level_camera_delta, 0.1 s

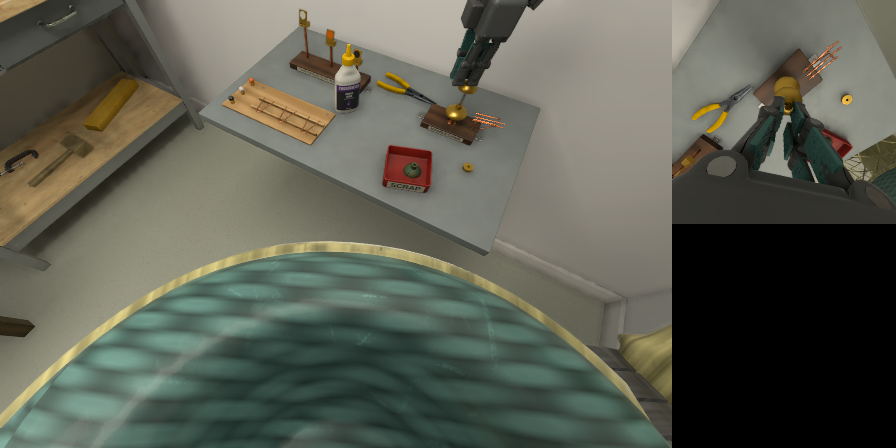R 271 364 540, -1 100 1, 1 1 -100, 12. Base. Camera 506, 0 89 46, 100 0 0

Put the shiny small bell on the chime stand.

R500502500500500500488 B500500500
